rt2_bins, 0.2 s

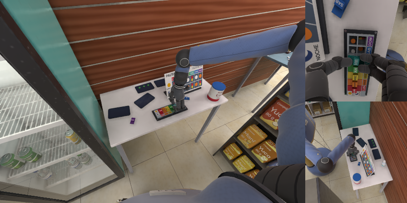R 648 -291 24, 0 1 -100, -98 -19 0, 16, tips 0 -21 158, 15 19 160, -15 15 155. Base. Camera 132 -23 687, 66 -14 -74, -21 -98 0

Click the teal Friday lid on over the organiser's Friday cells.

0 128 128 122 128 128 128 220 128 128 128 128 128 128 128 129 129 128 128 128
